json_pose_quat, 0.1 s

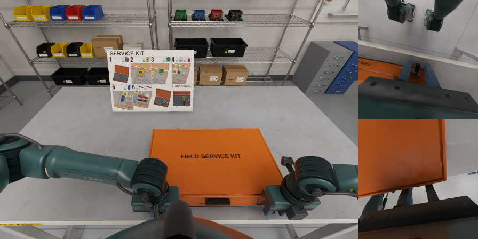R 276 -276 37, -1 0 -100, 1 -100 0, 32. L 274 56 38, 0 -1 -100, 1 100 -1, 32. Base. Head 0 43. Camera 112 0 555, 73 0 -68, 0 -100 0
{"right": {"position": [0.276, -0.276, 0.037], "rotation": [0.001, 1.000, 0.005, -0.005], "gripper": 0.032}, "left": {"position": [0.274, 0.056, 0.038], "rotation": [0.000, 0.004, 1.000, -0.004], "gripper": 0.032}, "base": [0.000, 0.000, 0.000], "head": [-0.002, 0.751]}

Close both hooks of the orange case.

{"right": {"position": [0.276, -0.276, 0.033], "rotation": [0.000, 1.000, 0.005, -0.004]}, "left": {"position": [0.274, 0.056, 0.035], "rotation": [0.000, 0.004, 1.000, -0.005]}}
